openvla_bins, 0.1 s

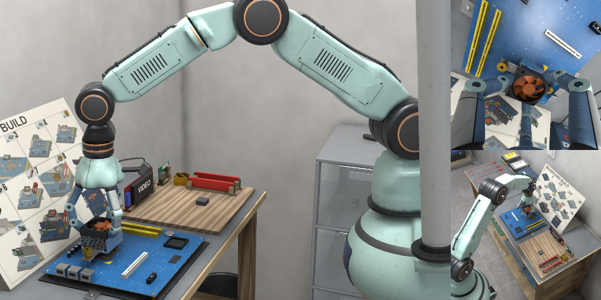R -250 151 1179, -2 95 30, -33 28 -90, 57, tips 0 -29 145, 35 20 146, -34 20 145. Base. Camera 605, 0 -95 -32

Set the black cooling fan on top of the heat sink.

128 128 128 128 128 128 75 128 128 128 128 128 128 128 128 128 128 128 128
